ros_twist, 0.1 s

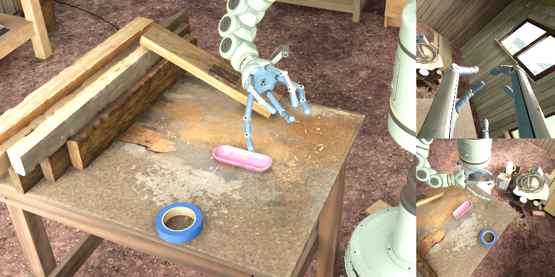R 341 341 258, -66 75 -7, 75 66 -3, 126, tips 0 -38 197, 29 -9 194, 31 42 195, -69 94 184, -10 -3 192. Camera 72 1463 1086, 31 -73 -61, -94 -34 -7

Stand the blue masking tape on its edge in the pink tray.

twist: {linear: {x: 0.081, y: 0.074, z: -0.047}, angular: {x: -0.28, y: -0.15, z: -0.09}}
gripper: {position: 0.116}
thumb: {thumb_x: 0.000, thumb_y: 0.029, thumb_z: -0.021}
index: {index_x: 0.000, index_y: 0.000, index_z: 0.000}
middle: {middle_x: -0.009, middle_y: -0.012, middle_z: -0.006}
ring: {ring_x: 0.000, ring_y: 0.000, ring_z: 0.000}
little: {little_x: 0.048, little_y: 0.019, little_z: -0.030}
